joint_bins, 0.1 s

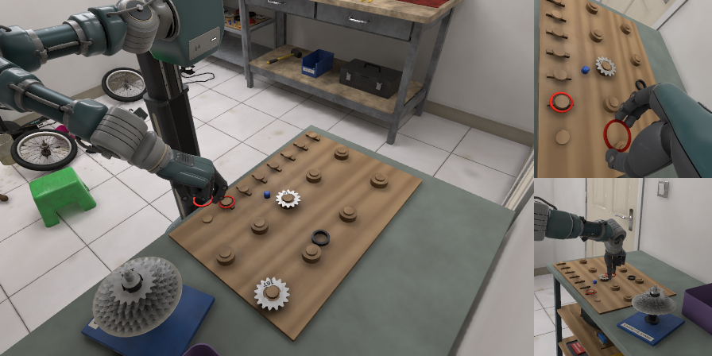R joints 51 101 -65 113 118 -45 -47, 401 -371 132, 2 0 -100, 70 71 2, 36, tips 16 22 124, 24 74 125, 7 73 125, -10 42 56, -22 42 51. Torso joints 713. Base. Camera 815 -719 653, -42 61 -67, 84 55 -4

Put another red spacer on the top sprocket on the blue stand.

130 129 130 117 135 120 122 58 128 128 128 128 128 128 128 128 128 128 128 128 128 128 128 128 128 128 128
